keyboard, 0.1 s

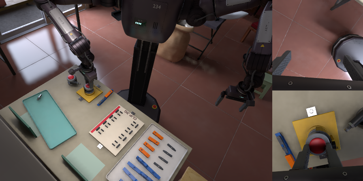R -190 828 708, -1 100 -1, -68 0 74, 33. L 546 707 521, 0 100 0, -97 0 23, 110. Base. Camera 908, 8 77 63, 99 -10 0

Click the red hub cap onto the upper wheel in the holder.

R> f1 s1 x9
